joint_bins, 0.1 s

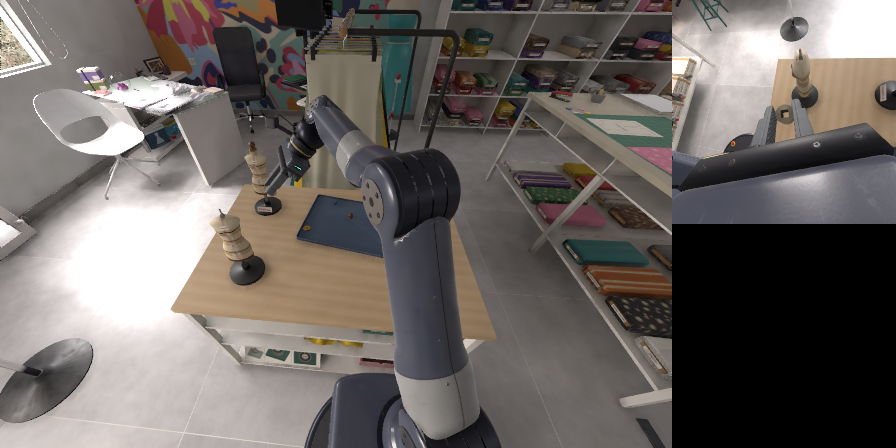R joints -25 43 47 43 88 93, 511 382 1158, -26 64 -73, 93 36 -1, 25. Torso joints 507. Base. Head 6 45. Camera 22 161 1534, 70 7 -71, 10 -100 0

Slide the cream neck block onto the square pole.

128 128 128 128 128 128 1 128 130 149 128 128 128
